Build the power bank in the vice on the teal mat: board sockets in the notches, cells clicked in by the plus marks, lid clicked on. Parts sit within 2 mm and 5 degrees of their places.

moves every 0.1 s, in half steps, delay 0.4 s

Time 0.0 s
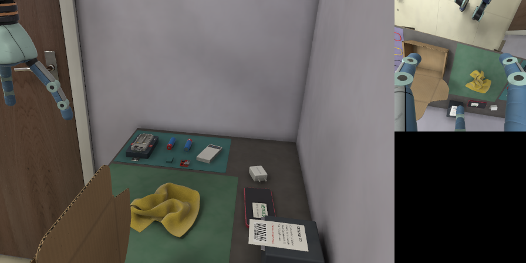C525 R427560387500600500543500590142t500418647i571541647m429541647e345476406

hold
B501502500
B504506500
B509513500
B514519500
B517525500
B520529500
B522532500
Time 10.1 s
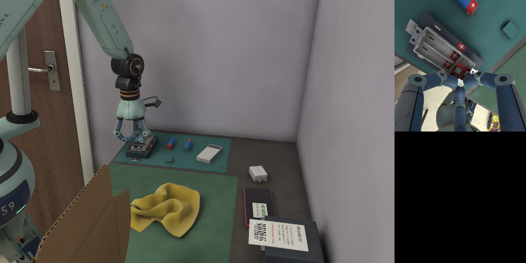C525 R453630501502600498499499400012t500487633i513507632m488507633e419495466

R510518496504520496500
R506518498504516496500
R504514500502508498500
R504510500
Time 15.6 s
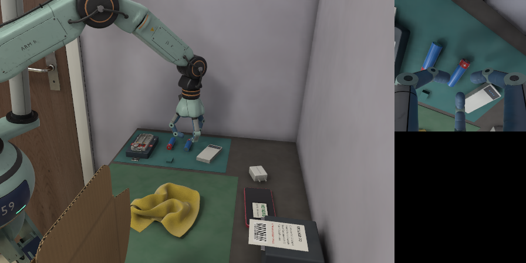C525 R498633516499600499599501486039t500473633i524514632m476514632e439523475

R502530498502506500500
R502534498
R502528498
R500516500
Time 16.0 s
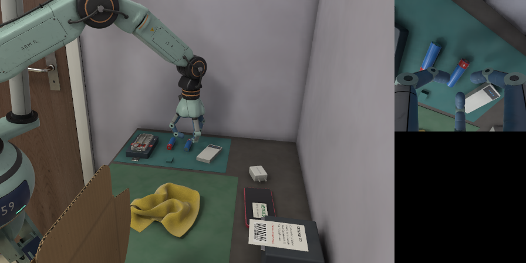C525 R498633516499600499599501486039t500473633i524514632m476514632e440523475

hold
hold
hold
Rt500505500i496498500m504498500
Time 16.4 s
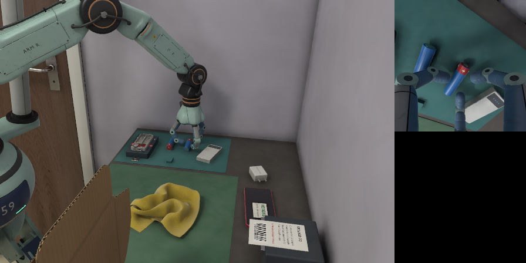C525 R499640516499600500599501483039t500473633i524514632m476514632e441527476

hold
Ri496498500m504498500
Rt500503500i496497500m504498500
Rt500503500i496497500m504498500
Rt500498500i496497500m504498500
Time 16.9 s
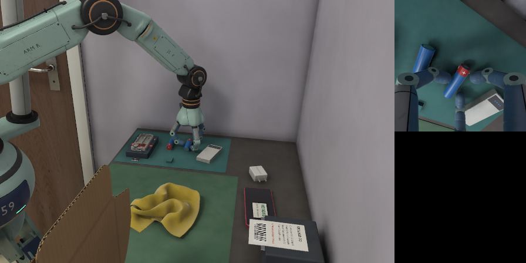C525 R498640516499600500599501483033t500476633i521512633m479512632e441527476

Ri496498500m504497500
Ri496498500m504497500
Ri496498500m504497500
Ri496498500m504498500
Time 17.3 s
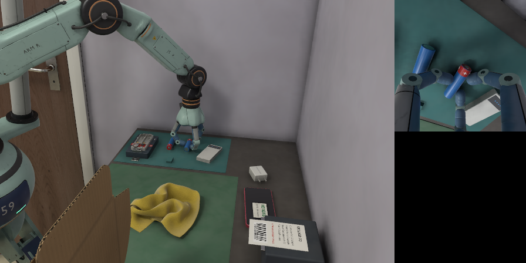C525 R498640516499600500599501483025t500478633i517509633m483510632e441527476

Ri496497500m504498500
Ri496497500m504497500
Ri495497500m504497500
Rm505497500
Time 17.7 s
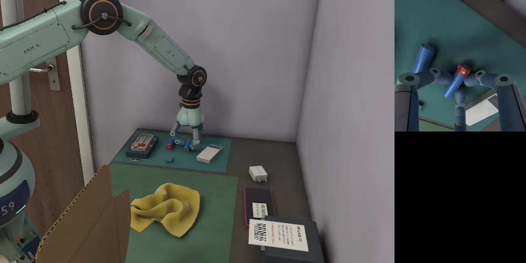C525 R499640516499600500599501483020t500476633i513507633m487508633e441527476

Ri495497499m505497499
Ri495496499m505496499
Rt500505498i497497497m502497497
Rt500508497i494495494m506495494
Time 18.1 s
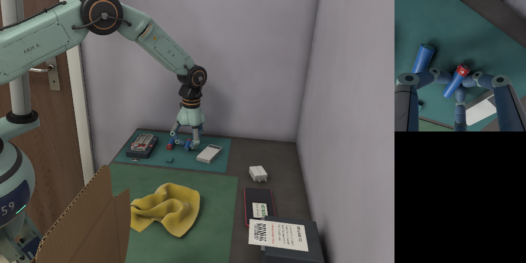C525 R499640516499600500599501483015t500475633i509506634m491506634e441527476

Rt500511495i490493491m510493491
Rt500511495i490493491m510493491
R498492500
R500476500
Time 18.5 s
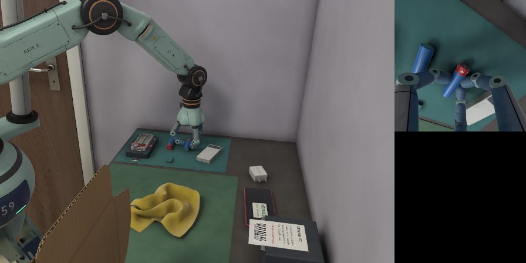C525 R499640516499600500599501483012t500476633i507505633m493505633e441527476

R496456500500496500500
R488440499500490500500
R480446499500468500500
R470468501500434500500
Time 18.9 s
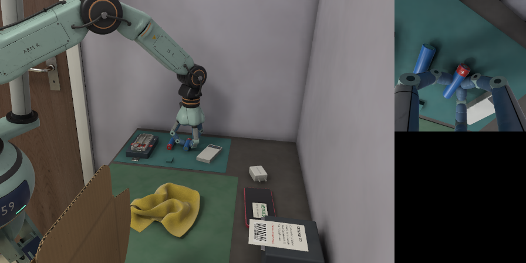C525 R498638516499600500599501483010t500478633i506506633m494506633e440525475

R464486502500412500500
R458496502500406500500
R454500500500406500500
R456498500500406500500
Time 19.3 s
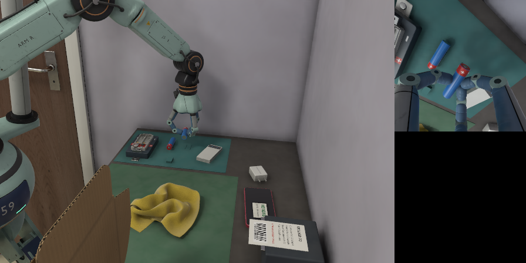C525 R494628516500600500599500510010t500478633i506506633m494506633e436517473

R454498500500406500500
R454500500500408500500
R454500500500406500500
R454500500500406500500
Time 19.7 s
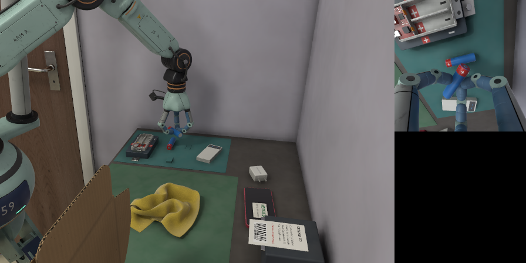C525 R484627516500600500568500573010t500478633i506506633m494506633e432511473

R454498502500406500500
R454500502498406502500
R456500500498406502500
R456500500500406500500
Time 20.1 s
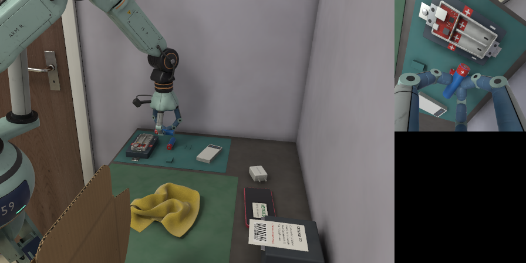C525 R474627516500600501504499600010t500478633i506506633m494506633e427506472

R458500500500406500500
R462500500500408500500
R470504501500416502500
R476504501500428502500
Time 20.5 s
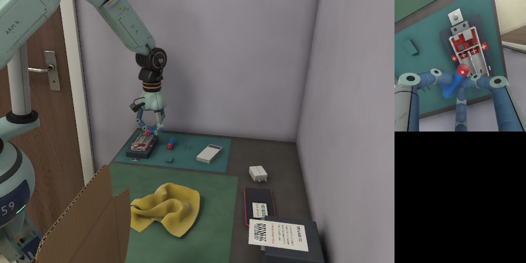C525 R464627516499600500438499578010t500478633i506506633m494506633e423502473

R480506501500452500500
R478512499500478500500
R482514499
R492508500
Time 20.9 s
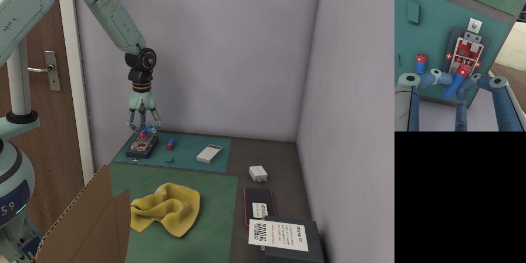C525 R457628516499600500403499526010t500478633i506506633m494506633e421500473

R498502500
hold
hold
R498504498488500503500
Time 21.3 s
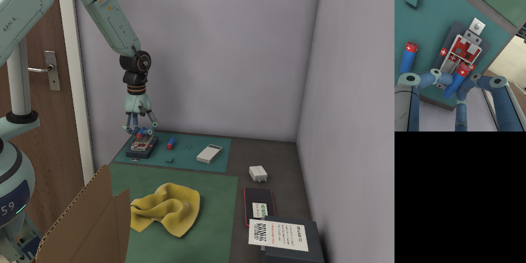C525 R454630516499600500401499516010t500478633i506506633m494506633e420500474

R498510496478500503500
R500512500482502503500
R500510500
R500506502500500500500
R500504504504500498500
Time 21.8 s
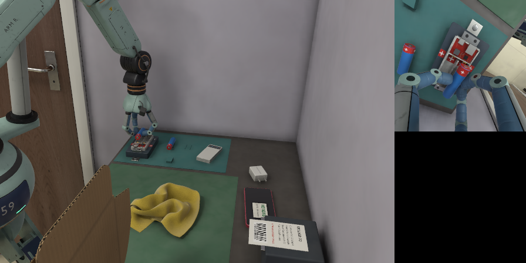C525 R454631515497600492401499517010t500478633i506506633m494506633e421502477

R500504502510500498500
R500506498518500497500
R500502498514500497500
R500500500
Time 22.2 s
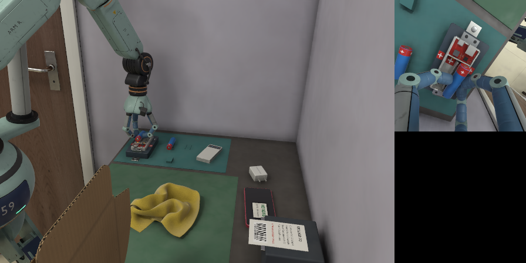C525 R454633516497599490402499517010t500478633i506506633m494506633e422504478

hold
hold
Rt500508496i493493492m507493493
Rt500503498i503499496m497499496
